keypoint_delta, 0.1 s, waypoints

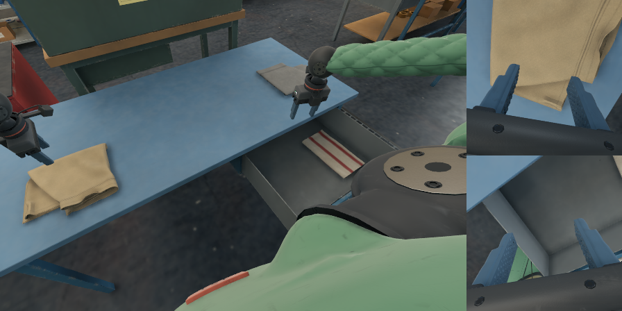R 261 550 620, -4 100 3, 98 3 22, 68. L -576 524 412, -8 99 13, 53 16 -84, 57. Base. Head -33 52. Camera 1512, 0 79 61, 100 0 0

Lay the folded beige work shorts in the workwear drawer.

R450494490507502484501499506 L490504496 B500500500 E502500
